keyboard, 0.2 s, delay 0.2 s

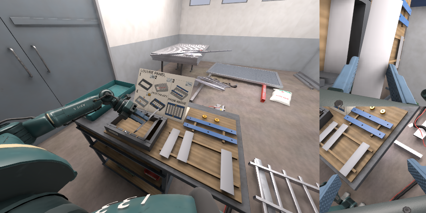R 473 251 89, -28 70 65, 93 5 36, 110. L -84 394 396, 79 61 -11, 55 -77 -34, 47. Base. Camera 540, 0 61 79, 100 0 0

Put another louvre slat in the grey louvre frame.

L> a3 f25 w11 i1 l1 x10
